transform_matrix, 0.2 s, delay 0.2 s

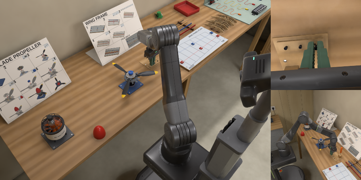R 544 -337 36, 0 1 -100, 0 100 1, 5. Base. Camera -211 548 1068, 48 -47 -75, -70 -72 0
matrix: -1.000 0.003 -0.002 0.544 0.003 1.000 0.007 -0.337 0.002 0.007 -1.000 0.036; gripper: 0.005
base: 0.000 0.000 0.000

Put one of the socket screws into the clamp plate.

matrix: -0.999 0.043 0.001 0.527 0.043 0.999 0.004 -0.264 -0.001 0.004 -1.000 0.087; gripper: 0.000
